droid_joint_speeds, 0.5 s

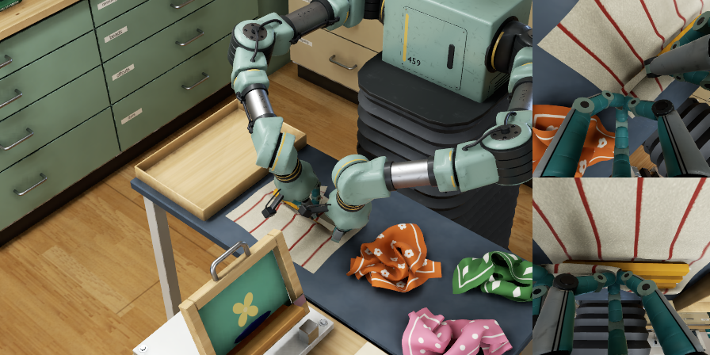R joints 95 11 -108 72 -93 107 -38, 474 -45 38, -42 0 -91, -45 -87 21, 8, tips 0 -18 140, 3 -7 146, -5 -10 145. L joints 97 26 -110 88 -82 77 -69, 489 60 40, -24 -32 -92, -12 -93 35, 0, tips 0 8 143, 9 3 141, -4 -1 142. Torso joints 300. Base. Camera 1498 855 1324, -53 -53 -66, -68 73 -5

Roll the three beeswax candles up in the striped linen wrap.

[0.00, 0.00, 0.00, 0.00, 0.00, 0.00, 0.00, 0.70, 0.000, 0.000, 0.000, 0.000, 0.000, 0.000, 0.000, 0.000, 0.000, -0.01, 0.00, 0.00, -0.01, 0.00, 0.01, -0.01, 0.80, 0.000, 0.000, 0.000, 0.000, 0.000, 0.000, 0.000, 0.000, 0.000, 0.000, 0.000, 0.000, 0.000]
